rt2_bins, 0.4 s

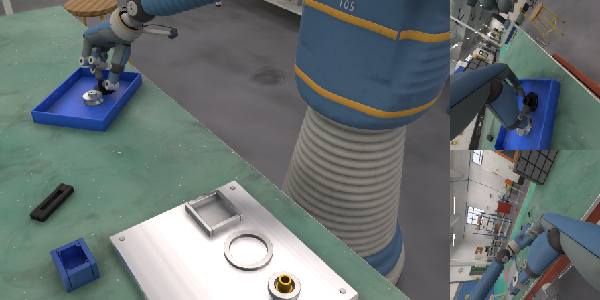R 488 -447 256, 36 93 4, 85 -31 -43, 154, tips 26 -17 196, 37 167 198, 7 168 200, -22 168 194. L 730 -395 12, 41 -2 -91, -5 100 -5, 19, tips 30 -44 176, 32 -106 178, 11 -72 101, -19 -69 90. Camera 1078 784 628, -45 -67 -59, -83 56 1

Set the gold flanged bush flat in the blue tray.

0 128 128 128 128 128 128 0 128 128 128 128 128 128 128 128 128 128 128 128 128 176 172 128 128 132 219 128 128 128 128 127 128 128 129 139 128 130 137
